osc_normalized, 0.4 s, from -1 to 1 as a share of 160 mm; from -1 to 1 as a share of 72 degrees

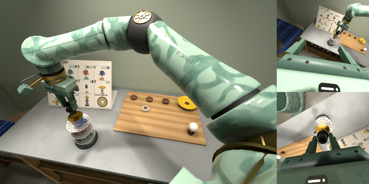R 561 -55 251, -1 1 -100, 86 51 0, 39. L 386 278 469, 70 -48 -53, -56 -83 1, 110. Base. Head -39 40. Camera 135 -53 598, 59 -48 -64, -63 -78 0

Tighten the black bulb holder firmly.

[-0.004, -0.003, -0.004, 0.005, -0.003, 0.649, 0.29, 0.000, 0.000, 0.000, 0.000, 0.000, 0.000, -1.00, 0.000, 0.000, 0.000, 0.000, 0.000]
